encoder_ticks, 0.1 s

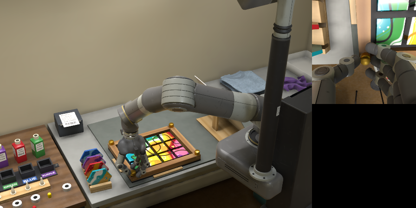R joints -78 62 -54 108 52 58 79, 475 309 68, 0 0 -100, -29 -96 0, 19, tips 0 -19 175, 30 11 177, 0 23 179, -30 15 177. Torso joints 838. Base. Camera -825 1214 1363, 67 -53 -52, -63 -78 -1
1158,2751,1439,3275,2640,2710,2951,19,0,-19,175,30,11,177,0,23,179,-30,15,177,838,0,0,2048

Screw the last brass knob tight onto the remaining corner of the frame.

1126,2796,1385,3273,2674,2773,3211,4,0,-13,173,30,11,177,0,11,175,-30,15,177,837,0,0,2048
